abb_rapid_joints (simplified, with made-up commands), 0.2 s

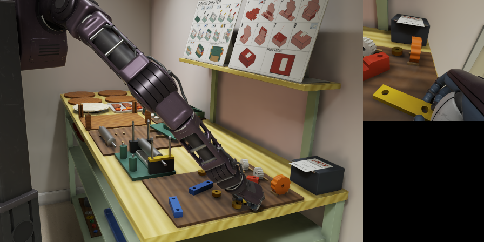R joints -20 60 -20 54 34 9 90, 292 -575 7, 41 26 -87, 53 -85 0, 10, tips 15 22 90, 15 54 91, 5 36 62, -8 34 55, -18 33 50. Torso joints 871. Base. Camera -577 -860 486, 83 49 -26, 51 -86 3
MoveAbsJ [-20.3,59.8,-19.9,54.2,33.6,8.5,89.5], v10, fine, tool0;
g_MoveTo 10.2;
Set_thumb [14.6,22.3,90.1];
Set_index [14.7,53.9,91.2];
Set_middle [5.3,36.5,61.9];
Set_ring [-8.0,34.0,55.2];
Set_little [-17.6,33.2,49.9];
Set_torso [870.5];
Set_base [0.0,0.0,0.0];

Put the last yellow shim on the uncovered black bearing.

MoveAbsJ [-21.7,60.1,-18.4,55.5,34.0,8.2,89.3], v30, fine, tool0;
g_MoveTo 0.0;
Set_thumb [15.6,34.2,85.3];
Set_index [17.1,42.0,85.3];
Set_middle [5.3,36.5,59.1];
Set_ring [-8.0,34.0,53.3];
Set_little [-17.6,33.2,47.9];
Set_base [0.0,0.2,0.0];
